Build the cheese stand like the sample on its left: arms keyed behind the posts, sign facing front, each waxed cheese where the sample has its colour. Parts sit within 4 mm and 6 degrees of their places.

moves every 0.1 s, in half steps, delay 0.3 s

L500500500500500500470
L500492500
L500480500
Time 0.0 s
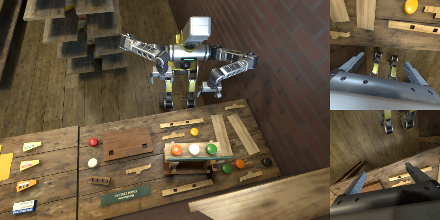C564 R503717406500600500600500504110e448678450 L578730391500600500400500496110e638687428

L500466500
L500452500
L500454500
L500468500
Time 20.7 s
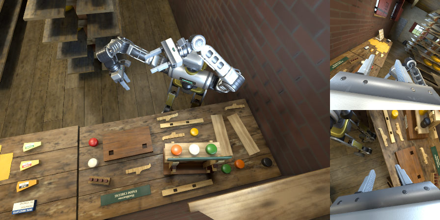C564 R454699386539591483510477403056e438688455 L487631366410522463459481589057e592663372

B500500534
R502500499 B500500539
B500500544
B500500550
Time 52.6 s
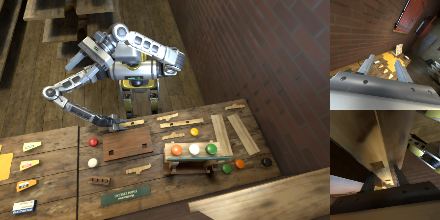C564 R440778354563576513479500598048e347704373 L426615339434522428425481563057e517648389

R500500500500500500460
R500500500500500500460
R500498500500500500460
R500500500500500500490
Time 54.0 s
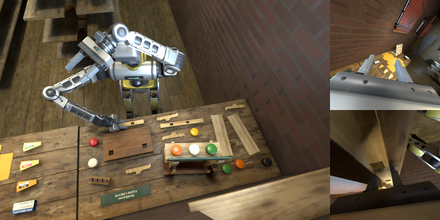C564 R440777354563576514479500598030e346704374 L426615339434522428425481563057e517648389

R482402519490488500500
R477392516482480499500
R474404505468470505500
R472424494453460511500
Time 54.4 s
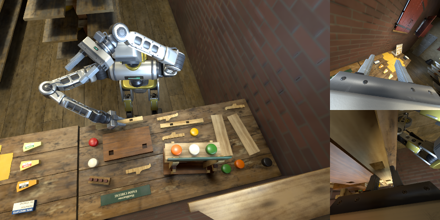C564 R438761357563577513476503597030e342699381 L426615339434522428425481563057e517648389

R472442477447456516500
R472452461444458519500
R475458446443458522500
R477464434443460524500e512470493
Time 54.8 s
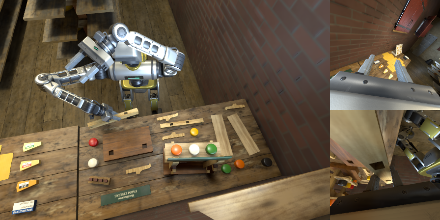C564 R432744356554584504451528582030e339694387 L426615339434522428425481563057e517648389

R479470425445462528500e516470488
R480472419445464528500e517474486
R482476412447464529500e516480485
R484476408445466530500e518482484
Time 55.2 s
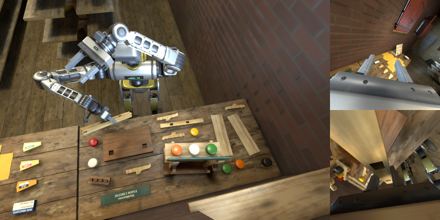C564 R426736340539590479421544543030e341688386 L426615339434522428425481563057e518647389

R487480406446468532500e521486481
R489484405447472533500e521488478
R491494408447474533500e522494476
R495502415452476533500e520496477
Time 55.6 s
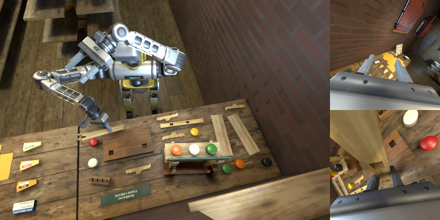C564 R423732323528585456407535509030e345684383 L426615339434522428425481563057e518648389

R498514436459482529500
R500522457469488522500
R501524479478492514500
R501520492485494510500
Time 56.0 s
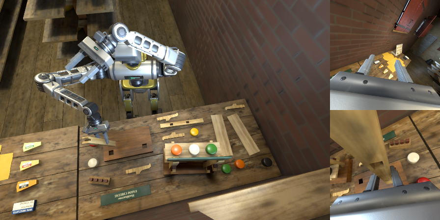C564 R422732305517570431402507483030e349683377 L426615339434522428425481563057e518648389

hold
R500504500
hold
hold
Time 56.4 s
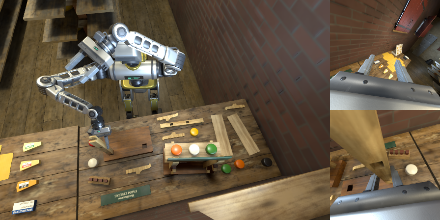C564 R422736303516564425402500479030e350686375 L426615339434522428425481563057e517648389

hold
R500500500
R500502500
R500506500
R501510502
R501512502
R500510500
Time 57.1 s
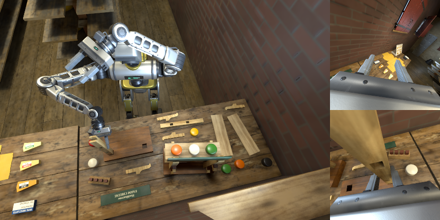C564 R422736302516565425402500479030e350686375 L426615339434522428425481563057e517648389

R500510500
R500510500
R500510500
R500510500
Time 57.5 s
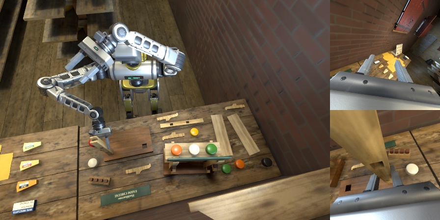C564 R422739303516565425402500479030e350687374 L426615339434522428425481563057e517648389

R500510500
R501512502
R501512502
R500510500
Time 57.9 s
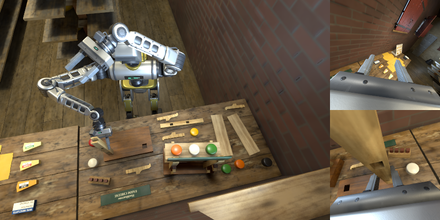C564 R422741302516565425402500479030e350688374 L426615339434522428425481563057e518648389

R500510500
R500510500
R500510500
R500510500
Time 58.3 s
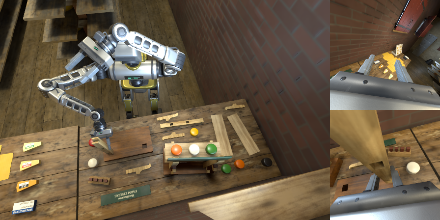C564 R422743303516565425402500479030e350690373 L426615339434522428425481563057e517648389

R500510500
R500510500e502498499
R501510502
R501510502
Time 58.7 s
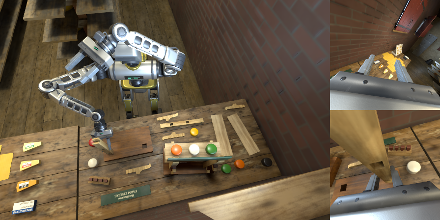C564 R422746302516565425402500479030e350691373 L426615339434522428425481563057e518648389

hold
hold
hold
R500500500500500500500
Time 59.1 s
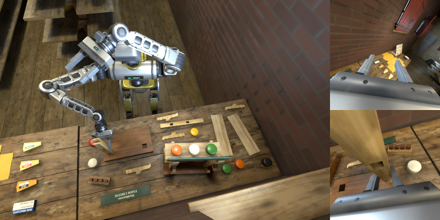C564 R422747303516564425402500480030e351691372 L426615339434522428425481563057e517648389

hold
hold
hold
R500500500500500500518
hold
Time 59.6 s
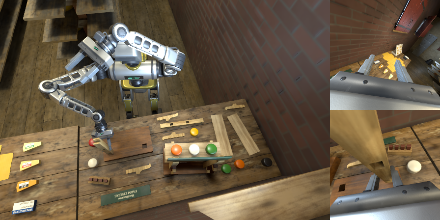C564 R422747303516564425402500480030e351691372 L426615339434522428425481563057e517648389

hold
hold
hold
hold
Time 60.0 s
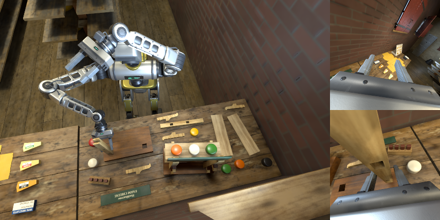C564 R422747303516564425402500480048e351691372 L426615339434522428425481563057e517648389

hold
hold
hold
hold
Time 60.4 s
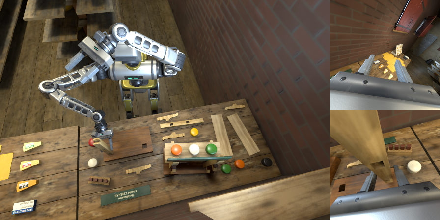C564 R422747303516564425402500480048e351691372 L426615339434522428425481563057e517648389

hold
hold
hold
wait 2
R499492511 L512506499507496502494
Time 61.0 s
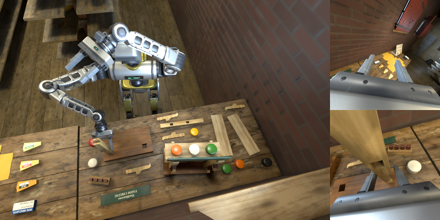C564 R422747303516564425402500480048e351691372 L426615339434522428425481563057e517648389

R496480524 L523516497515492506500
R492464539 L537540489525484513500
R487454548 L548568477536478517500
R480444543507500502500e475474543 L554590468544472521500
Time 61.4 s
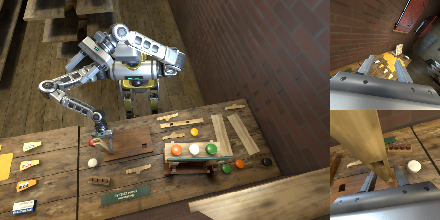C564 R422746304516564425402500480048e349690374 L427616339435523427424478561051e519648389

R470434533514500505500e479468547 L556602461550466525500
R461416531521500504500 L554606458551460526500
R452402533526500505500 L551606458551458526500
R449396535528500506500 L549606462549456527500
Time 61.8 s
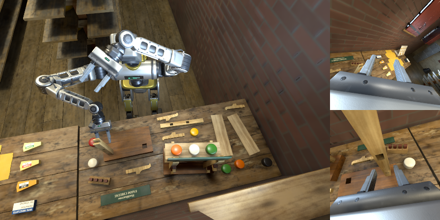C564 R419735313515567427402500480048e344685383 L437631334444536425420454538051e528651386

R449394535531500507500 L551608465548452526500
R452396533531500507500e506464521 L553608467546450523500e516514488
R453402531528500506500e512462516 L551608471544448521500e513514490
R460416526519500505500 L552610475542446521500e510516487
